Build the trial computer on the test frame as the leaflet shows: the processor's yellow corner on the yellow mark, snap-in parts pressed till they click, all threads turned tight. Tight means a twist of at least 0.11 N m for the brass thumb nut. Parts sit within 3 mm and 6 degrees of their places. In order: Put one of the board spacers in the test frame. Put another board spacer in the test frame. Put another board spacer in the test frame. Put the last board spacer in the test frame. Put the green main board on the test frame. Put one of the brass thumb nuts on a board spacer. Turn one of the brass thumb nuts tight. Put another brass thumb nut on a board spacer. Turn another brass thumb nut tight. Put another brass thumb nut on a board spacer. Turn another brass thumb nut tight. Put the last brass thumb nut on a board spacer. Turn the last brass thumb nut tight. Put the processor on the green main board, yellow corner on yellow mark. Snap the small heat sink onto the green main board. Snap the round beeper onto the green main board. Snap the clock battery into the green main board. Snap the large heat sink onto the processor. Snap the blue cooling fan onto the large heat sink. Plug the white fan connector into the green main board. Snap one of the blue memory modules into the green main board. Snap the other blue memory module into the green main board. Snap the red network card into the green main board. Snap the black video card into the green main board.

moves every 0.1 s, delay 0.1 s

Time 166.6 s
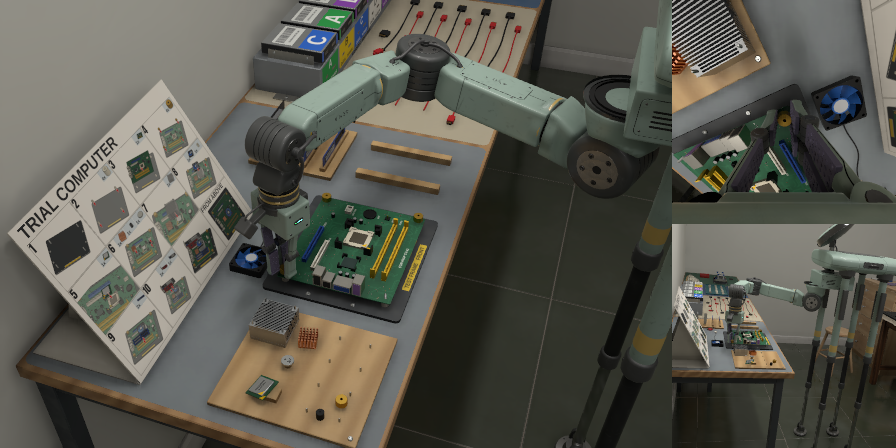C541 R475723484500600500444500583015e534668552

R501500500500560500500
R501500500500560500500e500496499
R500500500500560500500
R500500500500561500500
R500500500500560500500
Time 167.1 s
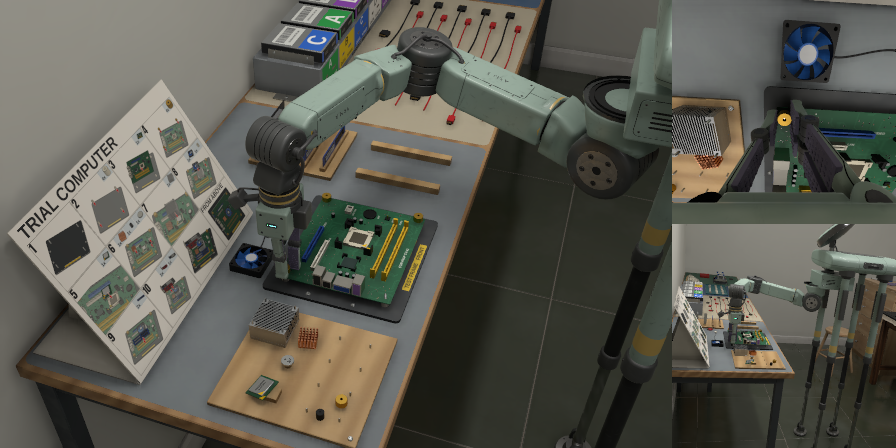C541 R475723484500600500547501588016e535665553

R500500500500561500500
R500500500500562500500
R500500500500561500500e500494498
R500500500500549500500
R500500499500526500500
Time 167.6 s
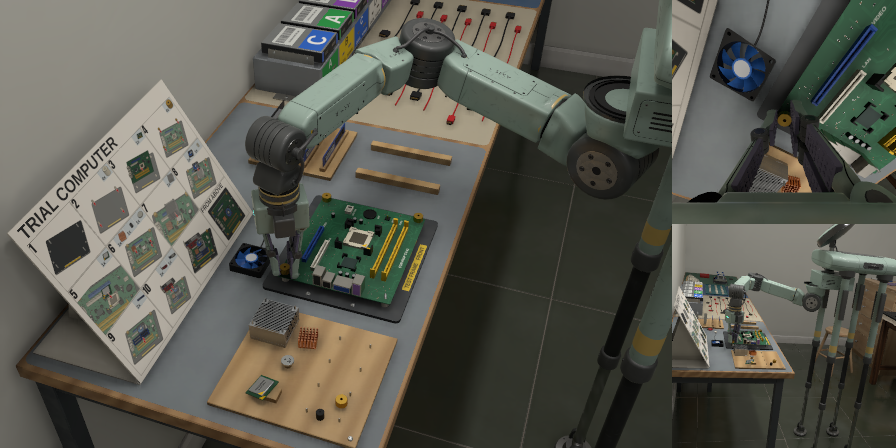C541 R475723484500600500600500505016e536662552

hold
hold
R500499500500501500510
R500500500500500500509
R500500500500500500500
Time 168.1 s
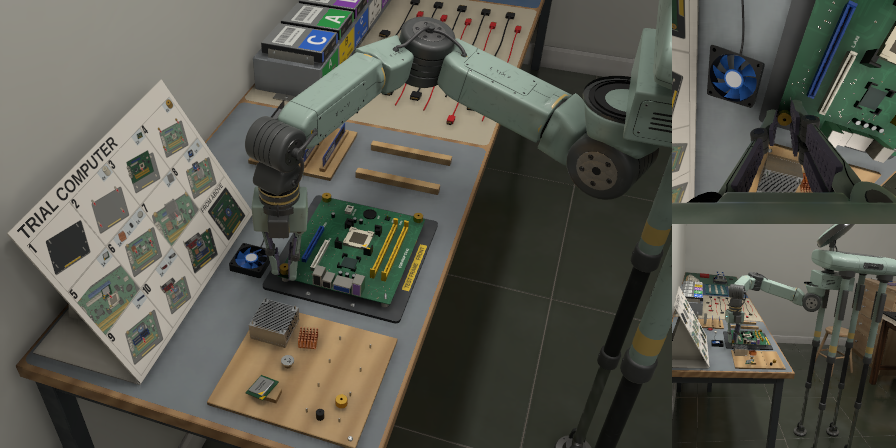C541 R475723484500600500600500498022e536661552

hold
hold
hold
R500492500
R500483499
R501476497500497500500
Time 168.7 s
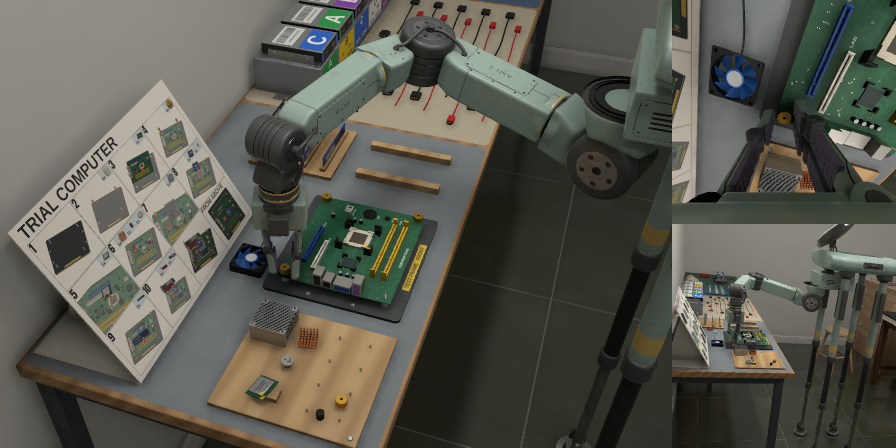C541 R475720484499600500600501498024e536659552

R503476493500493500504
R507484483500482500500
R511494472500470499500
R515499460500458499500
R518500451500449500500
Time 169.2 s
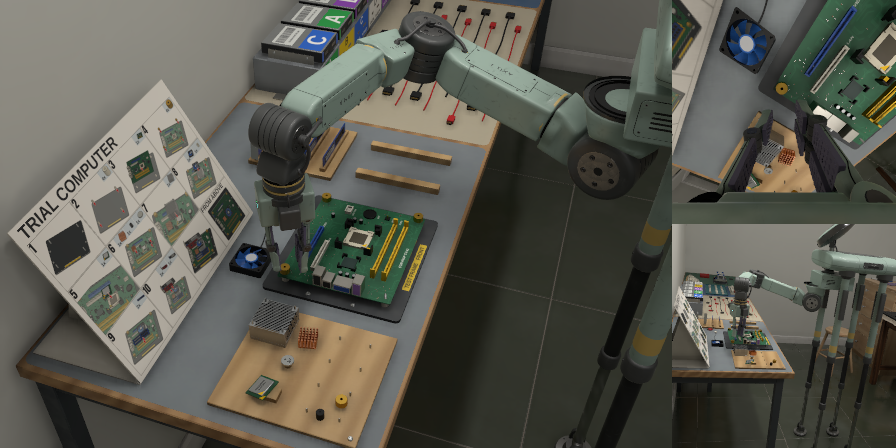C541 R479713473500600500592500539028e533657546

R520500447500445500500e482508470
R520500447500445500500e482510467
R520501448500445499500
R521501447500444499500
R520500448500445500500
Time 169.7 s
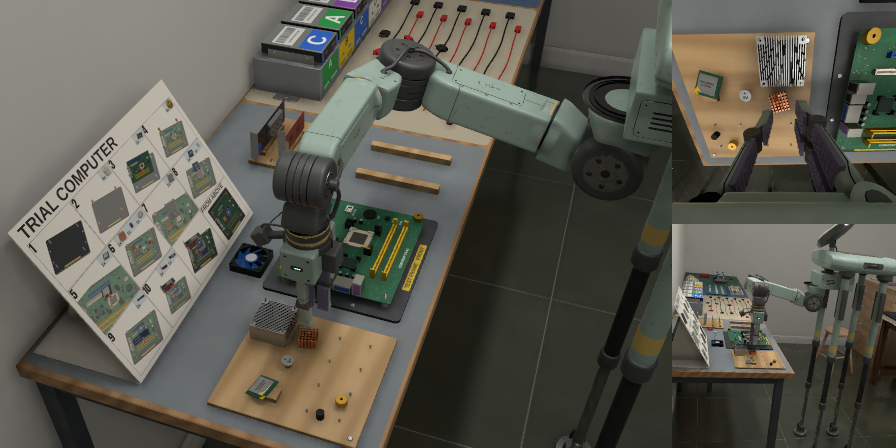C541 R490713445500600501516499599028e523661528

R519502448499445500500
R518510452499449500500
R516518458499455500500
R512519469500467500500
R507515481500480500500
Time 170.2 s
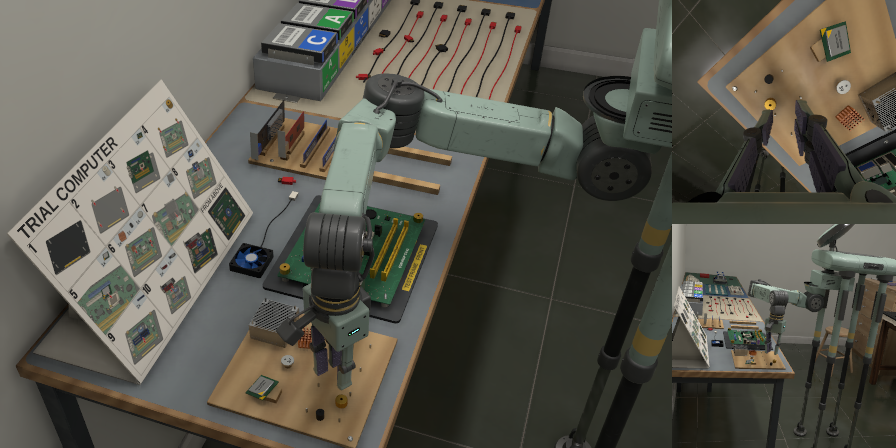C541 R498719421500600501436499577028e519666509

R504508491499490500500
R501502498499497500500
hold
hold
R500505500
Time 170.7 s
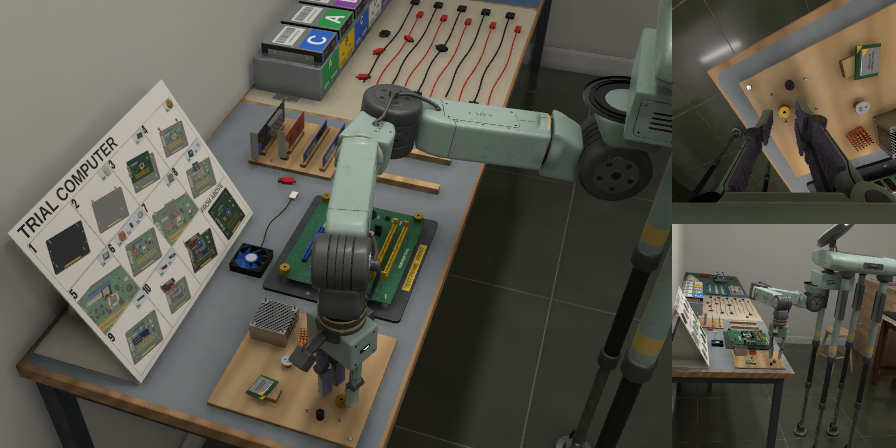C541 R499721419500600500429500571028e518667507

R500510500
R500512501
R499511501
R499507500
hold
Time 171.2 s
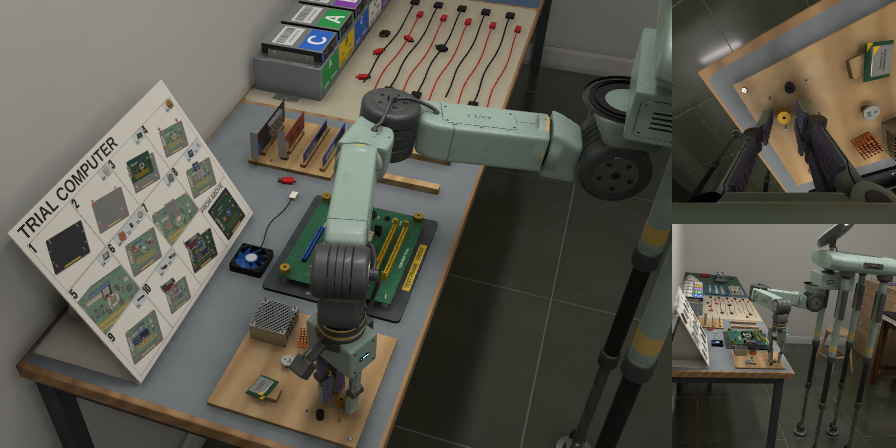C541 R499726419500600500429500571028e518669507

hold
R500500500500500500472
hold
hold
hold
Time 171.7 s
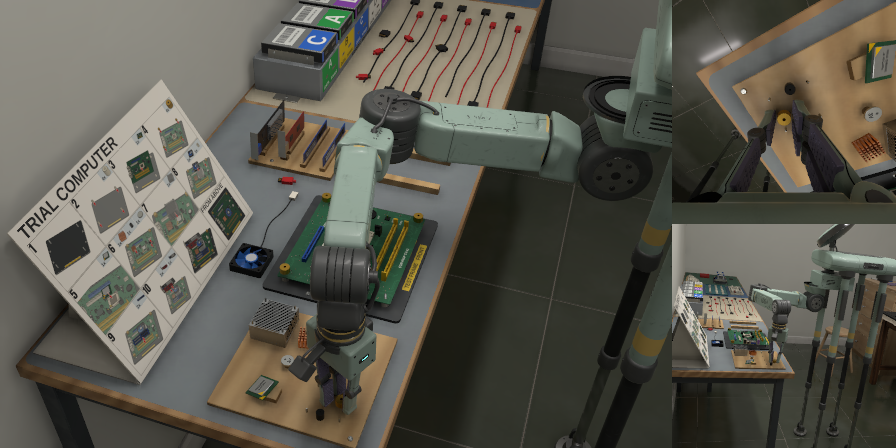C541 R499726419500600500429500571016e518669507

hold
hold
hold
hold
hold
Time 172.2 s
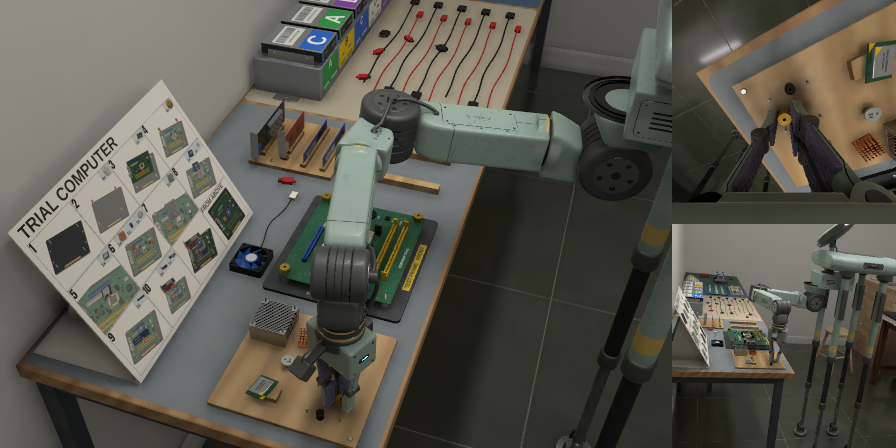C541 R499726419500600500429500571015e518669507

hold
R500493500
R500486501
R501480502500498500500
R501481503500494500500
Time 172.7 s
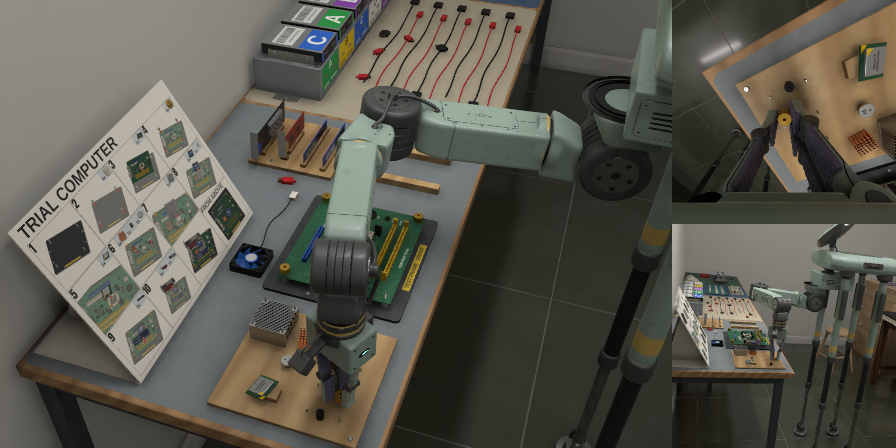C541 R499721419500600500429500570015e518667508

R502487506500487500500
R504495510500480500500e500503509
R506499515500471499500
R506500519500463499500
R508501523501454499500
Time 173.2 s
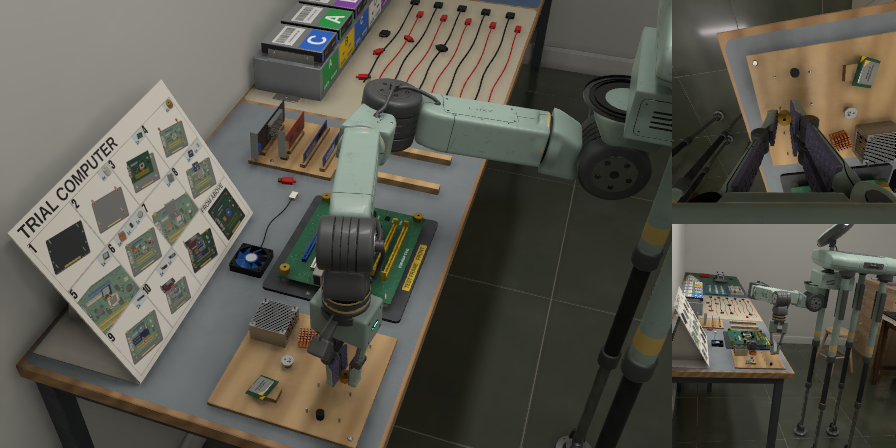C541 R502718425500600500406500533015e519667514

R509501526501448500500
R509500527500445500500
R509500528500444499500
R510500528501443499500e508500529
R510500528501442499500e509495527
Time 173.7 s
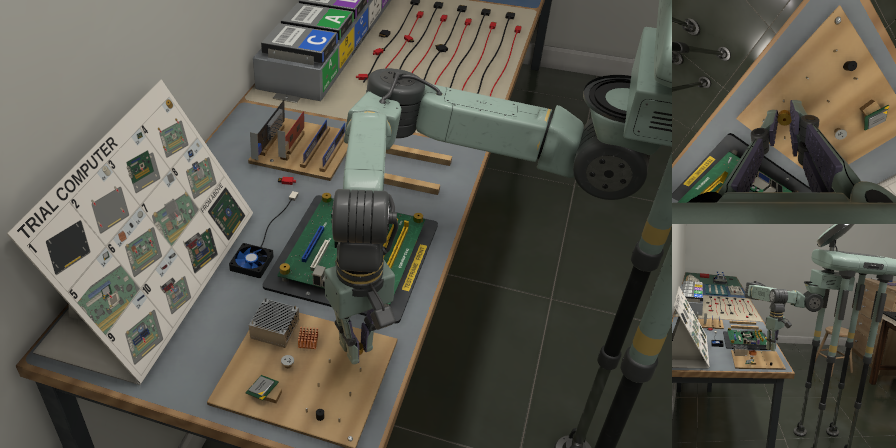C541 R507718440500600500420500440015e522670528

R510499528500443499500e510498528
R510500528500444499500e510506528
R509501528500444500500e512500527
R509500527501444500500e513494526
R510499528501443499500e513500525
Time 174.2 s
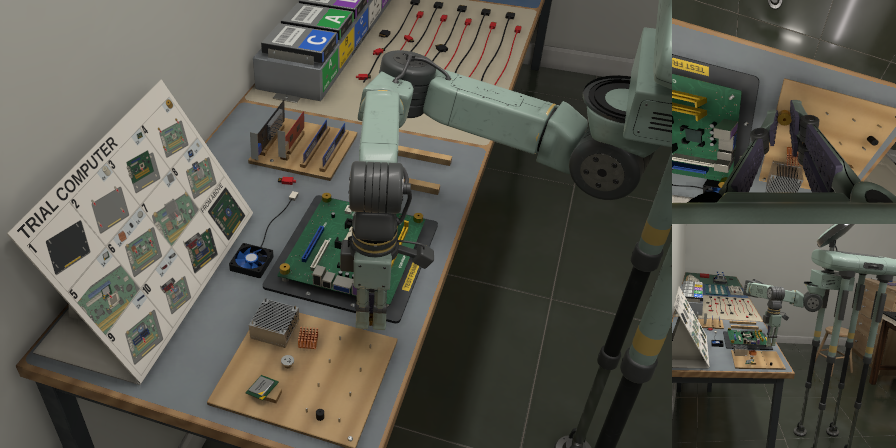C541 R512718455499600500512500401015e528669543

R510500527501445499500e512509523
R508501525500449499500
R507500521500456500500
R506500517500464500500e512494516
R505500514500472500500e512486514
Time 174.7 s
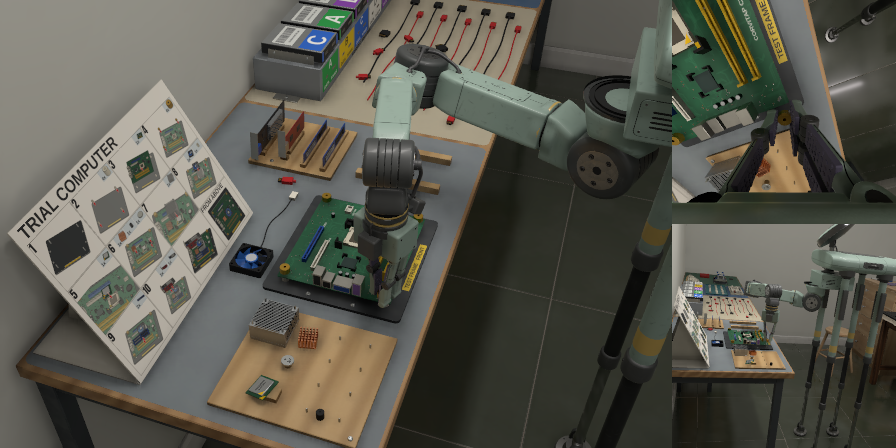C541 R516718467500600500583500444015e535672554

R503501510501481500500
R502502506500488500500
R500502502500495499500
R500501501
hold
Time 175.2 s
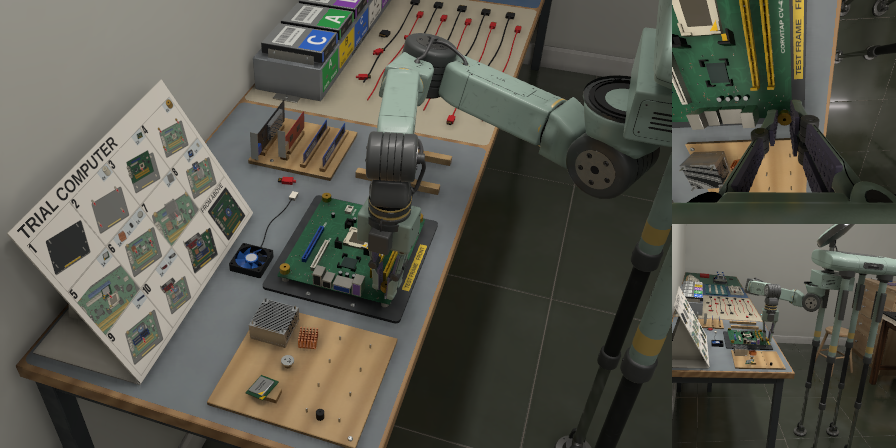C541 R517718470500600500592500461015e537670557

hold
R500503499500500501500
R500506499500499501500
R500508499
R500508500
hold
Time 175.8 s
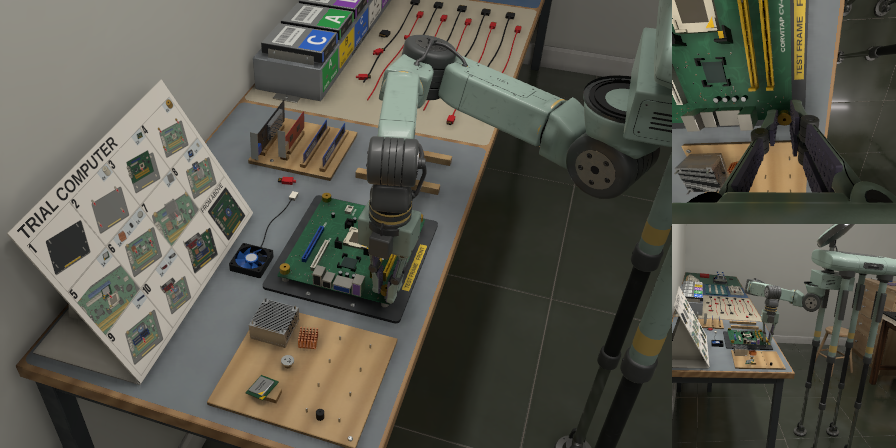C541 R517721469499600500592501462015e537672557

R500502500
hold
hold
R500500500500523500500
R500500499500546500500
R500500499500556500500
